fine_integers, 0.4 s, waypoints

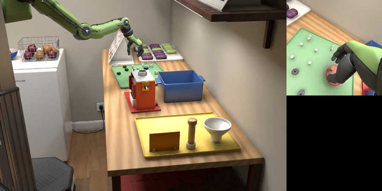R 649 -339 163, -7 19 -98, 69 -70 -19, 44, tips 15 17 124, 24 76 125, 6 76 125, -10 40 66. Base. Camera -868 -1678 763, 70 58 -40, 64 -77 -1
64923,-33870,16299,-27223,-10981,-172,4376,1474,1729,12405,2386,7614,12508,642,7597,12533,-997,4038,6596,0,0,0

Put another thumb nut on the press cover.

69368,-23327,12711,-24992,-17865,-1132,4383,1487,1705,12406,2383,7620,12505,639,7603,12529,-995,4007,6554,-9,0,3
